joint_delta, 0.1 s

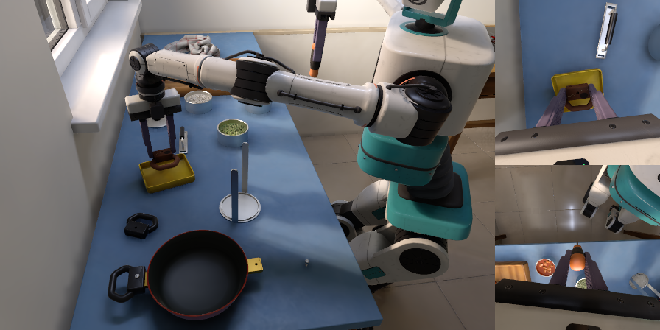R joints 120 40 -84 117 -57 101 -118, 325 -138 265, 0 0 -100, -34 94 0, 28. L joints 98 14 -118 32 -64 85 -29, 642 249 76, -2 2 -100, -69 -72 0, 51. Torso joints 264. Base. Camera 130 889 660, 29 -72 -63, -92 -38 2

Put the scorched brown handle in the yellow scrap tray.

R500500500500500500500490 L499499500498501501504490 B500500500
